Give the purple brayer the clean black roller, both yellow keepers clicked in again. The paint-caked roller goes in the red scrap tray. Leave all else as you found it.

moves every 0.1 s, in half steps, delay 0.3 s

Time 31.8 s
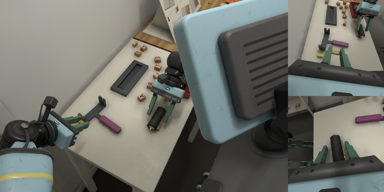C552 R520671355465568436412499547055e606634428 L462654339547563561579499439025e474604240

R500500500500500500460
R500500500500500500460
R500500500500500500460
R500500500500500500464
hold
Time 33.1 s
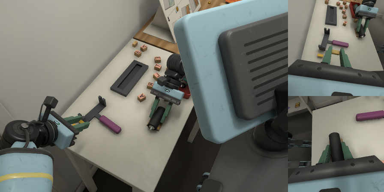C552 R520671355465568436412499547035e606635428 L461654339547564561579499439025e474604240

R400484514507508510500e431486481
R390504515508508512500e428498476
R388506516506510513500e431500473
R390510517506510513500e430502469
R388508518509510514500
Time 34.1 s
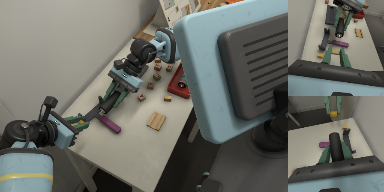C552 R475659362447567448420480556035e576629417 L461654339547564561579499439025e474604240

R484502503
hold
hold
hold
hold
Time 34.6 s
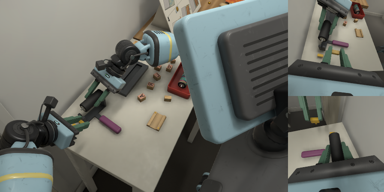C552 R461660364441566453424474559035e567630411 L462654339547564561579499439025e474604240

hold
R496508495
R493518490
R495522491
R499522496
R502522499
R500520500
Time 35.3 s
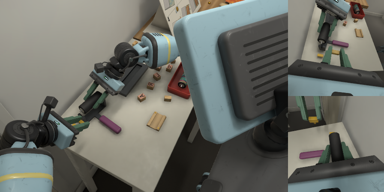C552 R460662363441566453424474559035e566631410 L461654339547563561579499439025e474604240

R500520500
R500520500
R500520500
R500518500
R500512500
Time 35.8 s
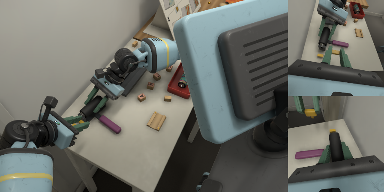C552 R460668363441566453424474559035e566634410 L461654339547563561579499439025e474604240

hold
hold
R500504500500500500521
hold
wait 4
R500500500
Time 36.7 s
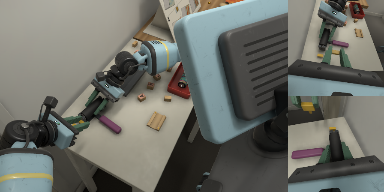C552 R460671363441565453424473559035e566636410 L462654339547563561579499439025e474604240

hold
R500484500 L496502508
R500462500 L490508522
R512444505 L487512533
R536438514e534462527 L486512538
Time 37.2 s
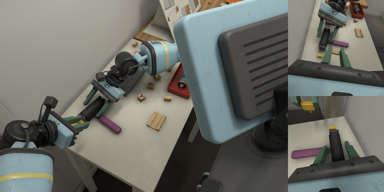C552 R460671363441566453424473559056e566636410 L461654339547563561579499439025e474604241

R561448521e555464542 L485512538501500502500
R582468527 L485512538
R591484531 L486514536
R592486532 L489510531
R581490525500500500500 L492506521
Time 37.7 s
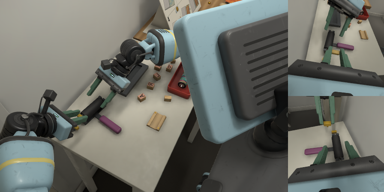C552 R467658365440565453424473559056e573628415 L458657347547564561579499439025e474608250

R560492519 L495504512
R535496510 L497502503
R516500505
R507500502
hold
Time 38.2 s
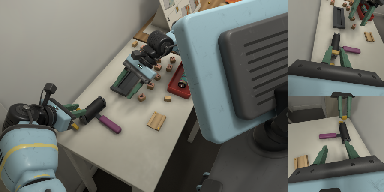C552 R490654373440565454424473560056e595627426 L455659354547564561579500439025e475612259

R500500500
hold
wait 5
L500512500
L500522500
L500526500
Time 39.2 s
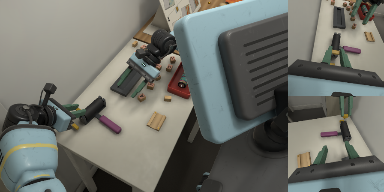C552 R491654373440565453424473559056e595627426 L455659354547564561579500439025e475612259

L500522500
L500520500497498499500
L500520500
L500522500500500500500
L500528500
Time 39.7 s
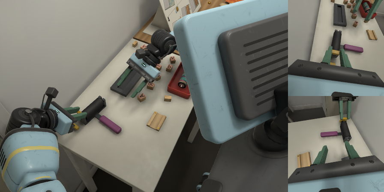C552 R491654373440565453424473559056e595627426 L455664354547564561579500439025e474615259

L500530500
hold
hold
L500516500
L500504500
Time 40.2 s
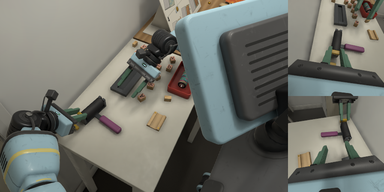C552 R492654373440565453424473559056e595627426 L455665354547562562580500440025e474616259

L500498500
L500496500
L502492499
L502492499
L500494500e501492504
Le503490503
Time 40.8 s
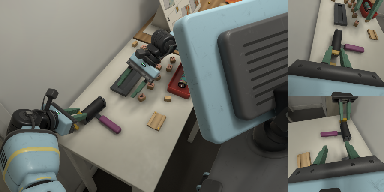C552 R491654373440565453424473559056e595627426 L455665354547564561580499439025e474616259

hold
hold
hold
L500504500
L500510500
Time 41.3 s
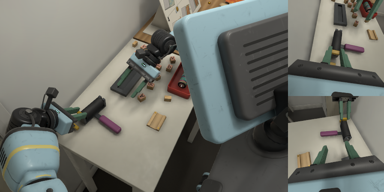C552 R491654373440565453424473559056e595627426 L455664354547564561580499439025e474614260

hold
L499502498500500500517
hold
L500502500
hold
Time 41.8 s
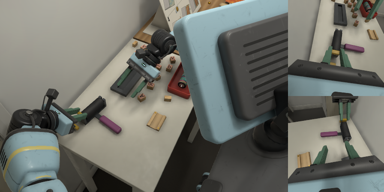C552 R491654373440565453424473559056e595627426 L455665354547563561580499439025e474615259

hold
hold
L486494483
L475490466
L472494463
L479500471
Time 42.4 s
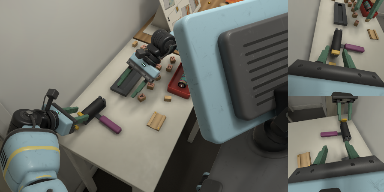C552 R491654373440565453424473559056e595627426 L455666354547564561580499439042e474615260

L486502483
L493500492
hold
hold
hold
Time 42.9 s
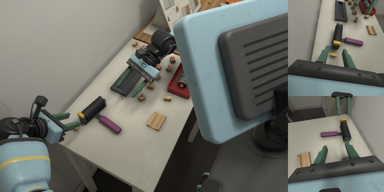C552 R491654373440565453424473559056e595627426 L450664347547564561580499439042e473615255

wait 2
L503516503
L504534507
L504538505
L501532504
L501528502
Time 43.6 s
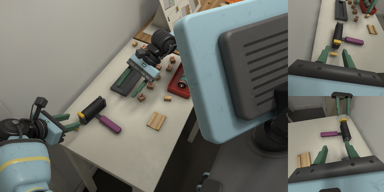C552 R491654373440565453424473559056e595627426 L450668347547564561580499439042e473617256

L501526502
L500514500
hold
hold
L500498500500502500460
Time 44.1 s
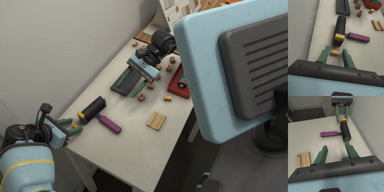C552 R491654373440565453424473559056e595627426 L450675347547564561580499439042e473621257

L500500500500500500460
L500500500500500500463
L500500500
hold
hold
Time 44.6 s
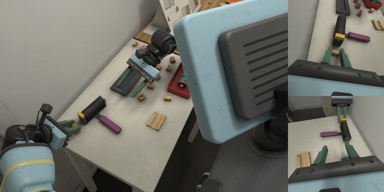C552 R491654373440565453424473559056e595627426 L450675347547564561579499439025e473621257

hold
L500478500
L500452500
L503430503e504456501
L509422510
L527440534
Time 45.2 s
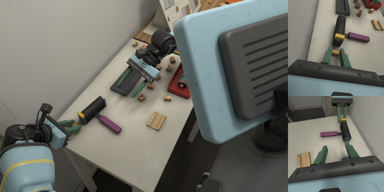C552 R491654373440565453424473559056e595627426 L450671347547564561579499439025e473619256

L543468558499500498500
L553488571
L554496573
L556500573
L552502568e518496545
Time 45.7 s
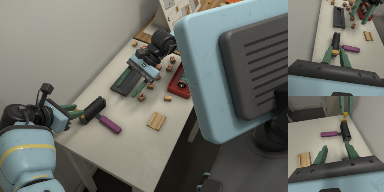C552 R491654373440565453424473559056e595627426 L455658354548564560579499439025e475611260

L539500553e518492538
L525500534
L514500519
hold
L501500502
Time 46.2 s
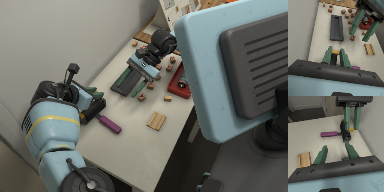C552 R491654373440565453424473559056e595627426 L469657372548564560579499439025e479610272

hold
hold
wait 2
L500516500
L500534500
L498534501
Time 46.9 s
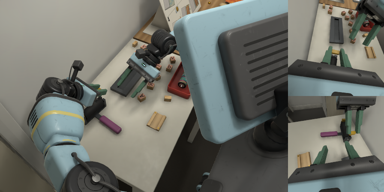C552 R491654373440565453424473559056e595627426 L471657375548564561579499439025e480610274

L497526499
L500522500
L500522500
L500522500
L499528498
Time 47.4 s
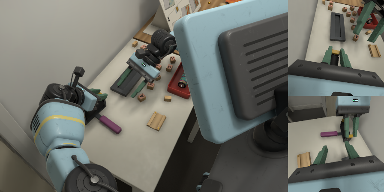C552 R491654373440565453424473559056e595627426 L471664375548564560579499439025e480614274

L500530500
L500528500
hold
hold
L500514500
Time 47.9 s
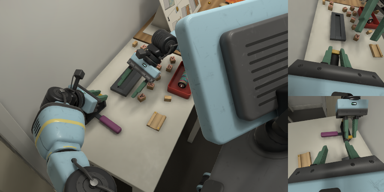C552 R492654373440565453424473559056e595627426 L471665375548562562579499439025e479616274

L500504500
L500498500
L500496500
L500492500
L500490500
hold
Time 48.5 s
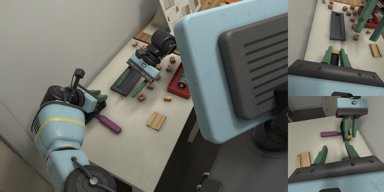C552 R491654373440565453424473559056e595627426 L471665375548564561579499439025e479615274

hold
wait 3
L500504500
L500510500
hold
L502502499500500500517
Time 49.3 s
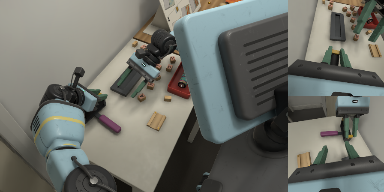C552 R491654373440565453424473559056e595627426 L471664375548564561579499439025e479615274

hold
hold
hold
hold
hold
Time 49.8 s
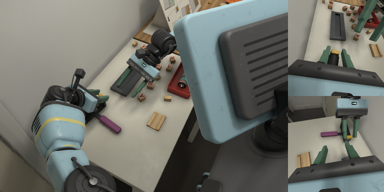C552 R491654373440565453424473559056e595627426 L471665375548564561579499439042e479615274

L500478500
L499456496
L495442476e499458475
L492440452500500500540
L486448433500500500540
L484462421500500500540
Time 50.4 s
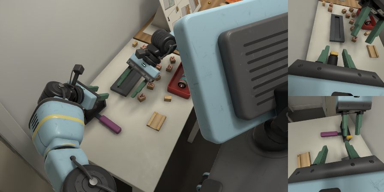C552 R491654373440565453424473559056e595627426 L471658373548564561579499439042e479610271

L485468419500500500533
L487470423e497470428
L489476438e499480448
L491482459e497496463
L496492480e495506483
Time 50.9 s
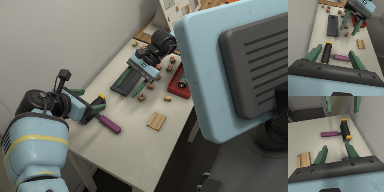C552 R491654373440565453424473559056e595627426 L467647355547564561580499440090e476602255

L498498492e498502494
L500500500
hold
hold
hold
